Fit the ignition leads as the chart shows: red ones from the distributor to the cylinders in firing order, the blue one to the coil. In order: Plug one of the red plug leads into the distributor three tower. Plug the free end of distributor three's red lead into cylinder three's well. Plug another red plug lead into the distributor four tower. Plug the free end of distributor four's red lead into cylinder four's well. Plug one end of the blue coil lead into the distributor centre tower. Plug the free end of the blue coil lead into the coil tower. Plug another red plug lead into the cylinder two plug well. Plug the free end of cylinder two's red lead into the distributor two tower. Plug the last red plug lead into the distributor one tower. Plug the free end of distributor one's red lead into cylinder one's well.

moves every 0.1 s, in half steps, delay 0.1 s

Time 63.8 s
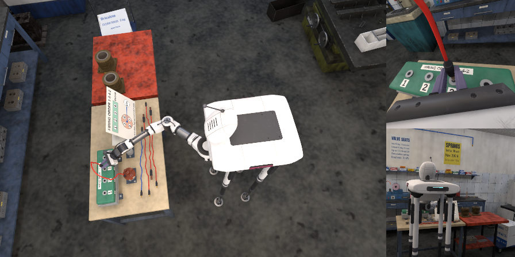C565 R316954394422549461455500589018e441924461

R500510500
R500510500
R500512500
R500512500
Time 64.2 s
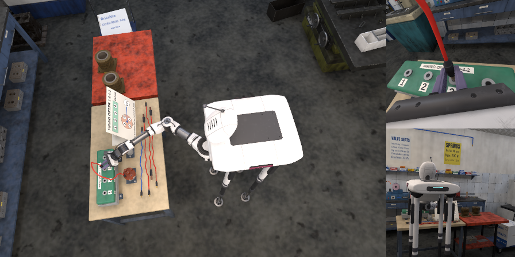C565 R316956394422549461455500589018e441926461

R500512500
R500512500
R499514498
R499512498
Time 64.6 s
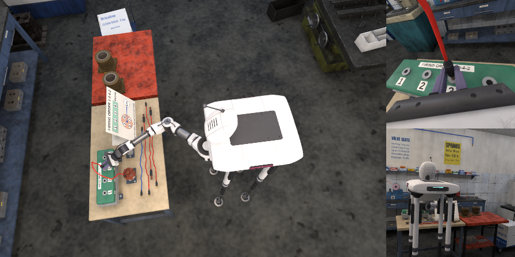C565 R316959394422549461455500589018e441927461

R500510500
R500514500
R499516498
R499518498
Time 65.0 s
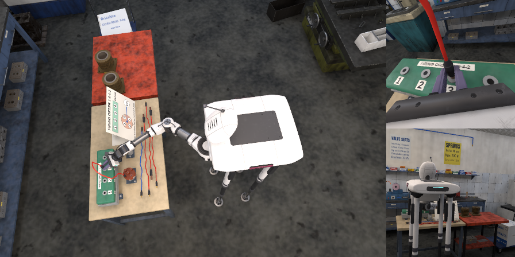C565 R317961394422548461455500589018e442929461

R499516498
R499518498
R499522498
R499526498
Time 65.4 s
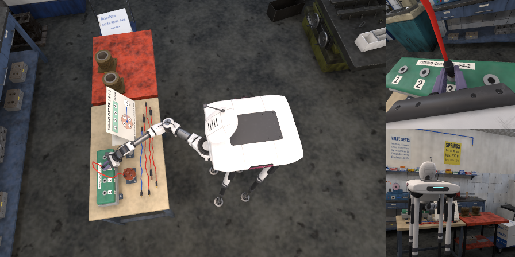C565 R317962394421548461455499589018e442930460

R499528498
R499528498e498502497
R499526498
R499526498
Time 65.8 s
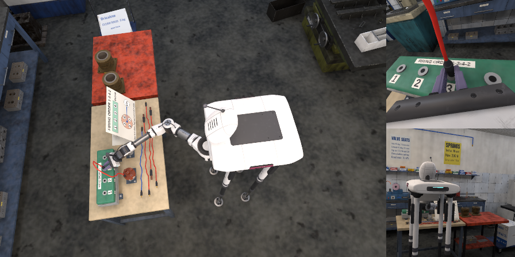C565 R317965394421548461455499589018e442931460

R499526498
R499530498
hold
hold
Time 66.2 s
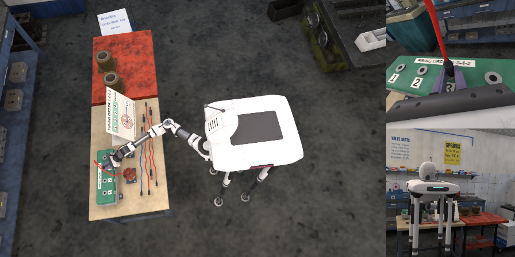C565 R317965394421547461455499589018e442932460

R499516498501500494515
R497506500501500494508
R499502498
hold
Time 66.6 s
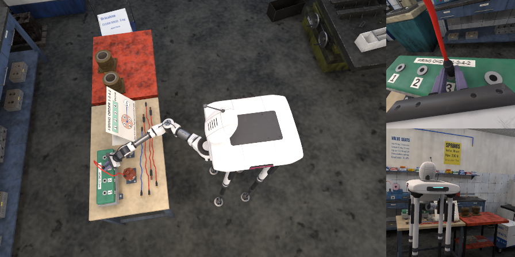C565 R317966394422548461455500589027e442931460

hold
hold
hold
hold
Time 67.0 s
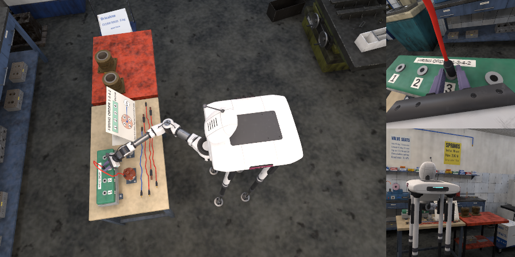C565 R316966394422549461455500589026e442931460

hold
R531482515500502500500
R560464528502504499500e545490551
R576460529504510492500e546478553
R573470519507518482500e530476535
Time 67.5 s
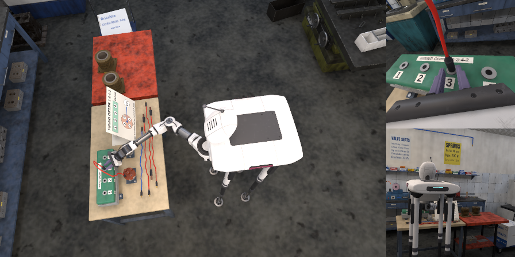C565 R322962396422549462457500590026e446930465

R558486505508524477500e511478515
R544498495510528476500
R537502490508528474500
R537504490507528472500
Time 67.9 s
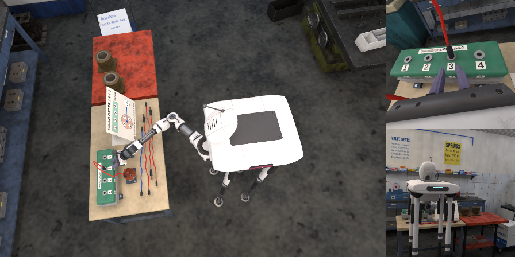C565 R335958398424561478472500596026e449925469

R536502491506528471500
R536502488504528472500
R536500488503528473500
R538502487503528473500e470470470
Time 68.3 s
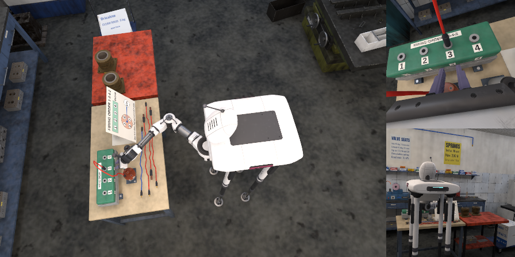C565 R342958396435576495492500600026e444920464

R538502487500528473500
R538502487498528474500
R538502487497530472500
R537504486496528474500
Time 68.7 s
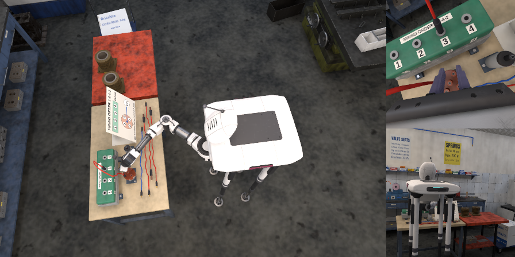C565 R350958393450586506513500599026e438915459

R537506486494528475500
R537506486494528475500
R537506483491528474500
R537508483491528474500e490504483
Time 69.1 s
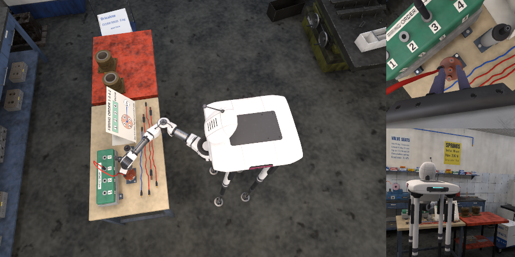C565 R358959390469594511534501594026e434915453

R536510481490528475500e492508486
R536510481488528477500e495512489
R535512480486528478500
R533510478486528478500
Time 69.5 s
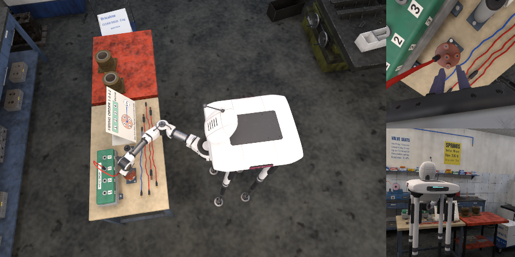C565 R366961386488599507553500585026e432917450

R535512480485528479500
R535514480483528480500
R532514479481528481500
R531516478481528481500
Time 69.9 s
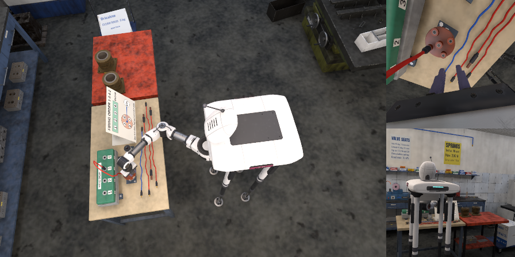C565 R374964382503600496569500572026e433923449

R531516478480528483500
R531516475478528484500e516536515
R530516476479530485500
R530518476478530487500
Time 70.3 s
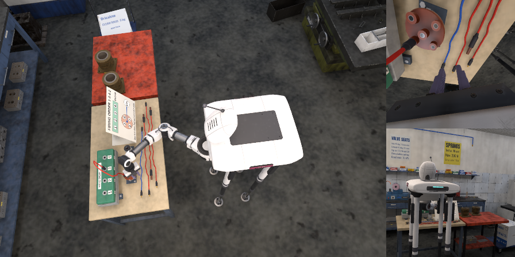C565 R380968377513597479583501556026e435930451

R527518476476528488500
R527518476476528488500
R527518476476528490500
R525518477474528492500
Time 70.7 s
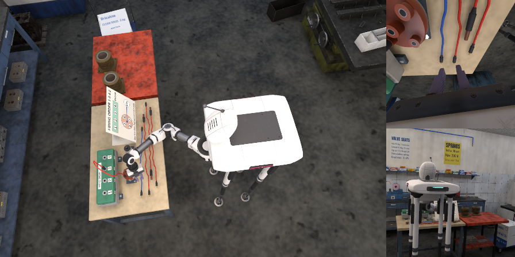C565 R386972372516591461593500537026e441941455

R525518477475528493500
R524518475475528493500
R524522475474528494500
R521530475475528496500e564568506
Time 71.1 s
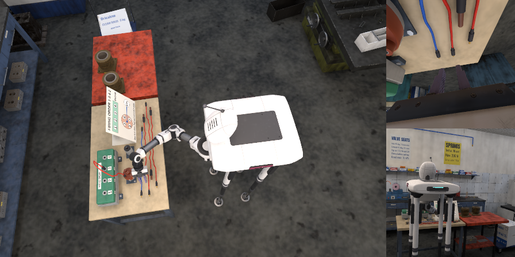C565 R391976367510581442599500517026e451954458

R517550475480522500500e559562496
R511566477487514499500
R504564482493506500500
R502548489
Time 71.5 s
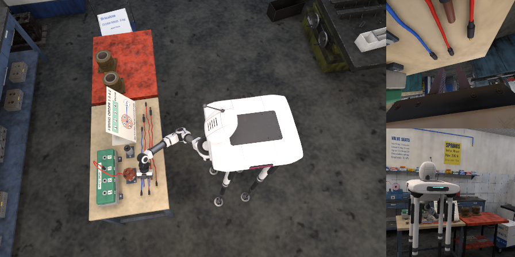C565 R395986362501571430600500501026e463968457

R499526496
hold
hold
hold
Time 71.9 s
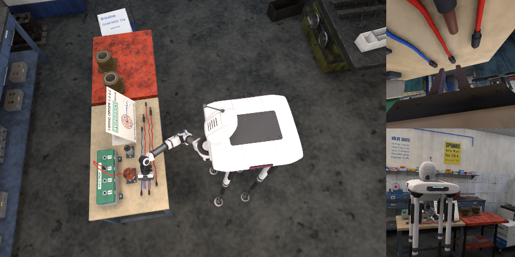C565 R395993360500571429600501500026e466972455

hold
R506514481502490499503
R511530465500482497500
R510536466499484498500
R504530482500492500494
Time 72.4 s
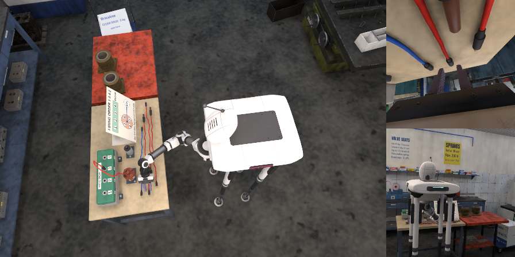C565 R397997356507571430600499509029e463972453

R501526492e498502497
R501522494
R500514497500500500504
hold
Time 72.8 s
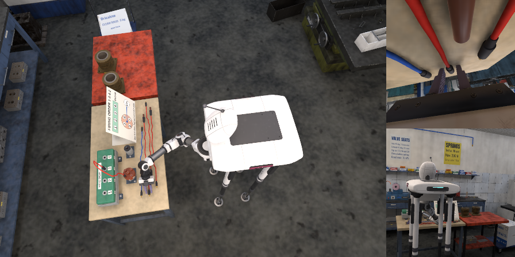C565 R397999354508571430599499511023e462973451

hold
R500500500500500500476
hold
hold
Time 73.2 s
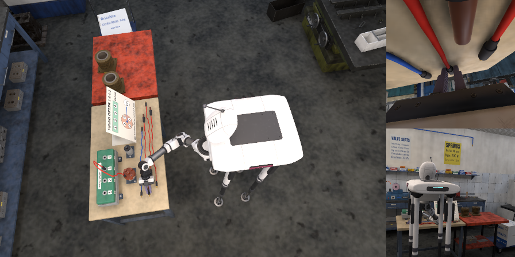C565 R397999354508571430599500511014e463973451

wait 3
R502464503508492501500
R502428506515482504500
R502412513521476505500
R500420517524472505500e430416506
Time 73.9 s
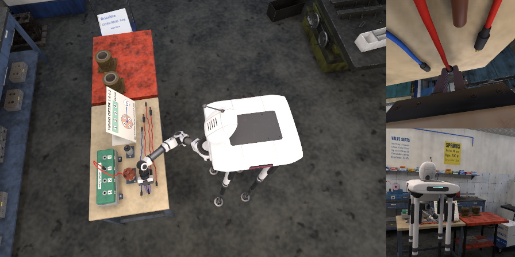C565 R397995354511575434599500517014e457968452

R497436522526472506500
R494452526525472507500
R494466529524472510500
R491472531524470512500
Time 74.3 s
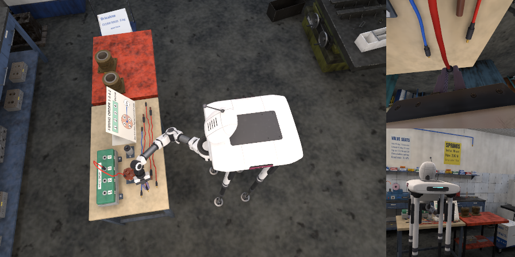C565 R396980359519586452593500536014e445952452

R490476530524470512500
R488476531522472513500
R488476531521472515500
R488476531522472516500e483448500
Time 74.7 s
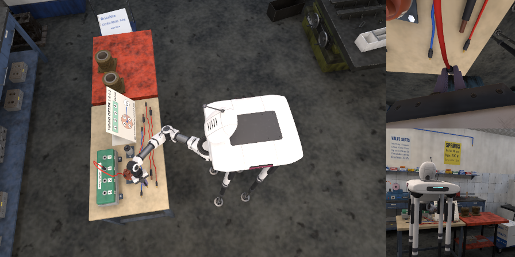C565 R394974365519594471584500555014e438940451

R487478529520472517500e484450499
R484478529520472517500e489448505
R484480529519472519500e490436507
R482480530517470520500e495434511
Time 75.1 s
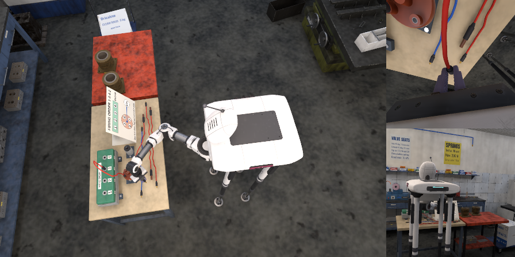C565 R391969371511599489571500571014e435930451

R480480530515472521500e500448510
R478482528514472522500e504462512
R477484527514472522500
R476484528512472523500
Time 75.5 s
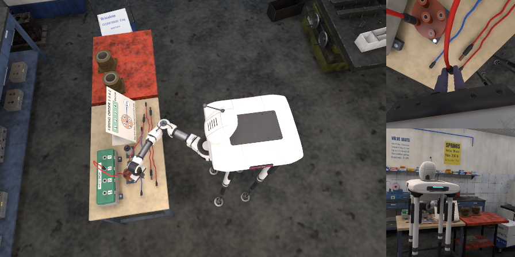C565 R387965377497600502554500584014e435919454

R474484526510472525500
R473486524510472525500
R472488526509472526500
R469490525507472527500e521484529
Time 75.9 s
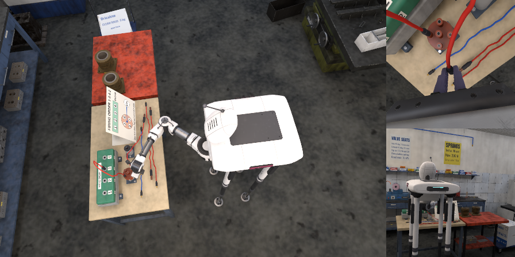C565 R382962383479597508536500593014e437914457

R468492524506472525500
R467492522504470526500
R467494522503470528500
R467494522502472526500e535528534
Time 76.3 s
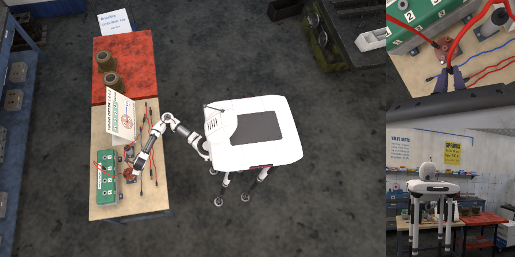C565 R375960388460591506515500599014e442913464

R468494521499472526500e536532533
R467494519497472527500e540524535
R459498518497472527500e539522533
R449502515497474527500e532528524
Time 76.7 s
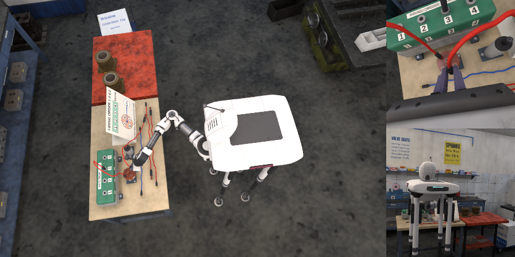C565 R368959393443582496494500600014e450918471

R438520503496482518500e506530501
R431536494497492510500e481524481
R449542491e480526480
R476536495e487518485
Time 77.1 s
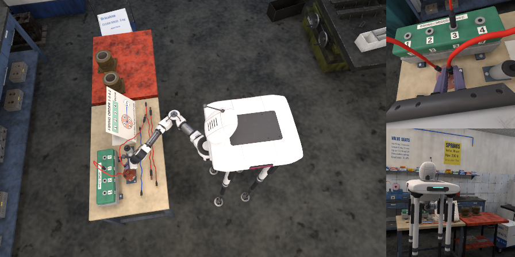C565 R356962394434574486480500598014e452923472

R496520498e496510495
R500506500500500500500
hold
hold
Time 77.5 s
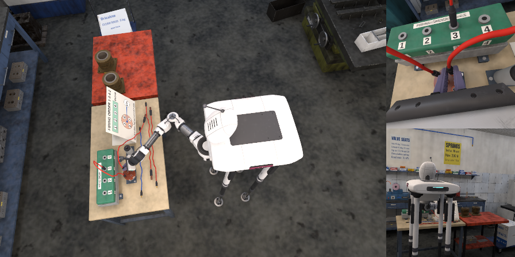C565 R353967393433573486480500598014e451926470

hold
hold
R497504500
R494508499498500501500
R494510499
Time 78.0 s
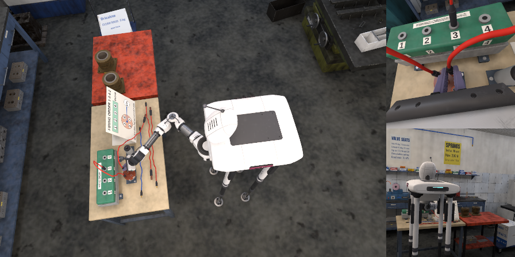C565 R352967393433573486480500598014e450926470

R498510501
R500510500
R500512500
R498512501
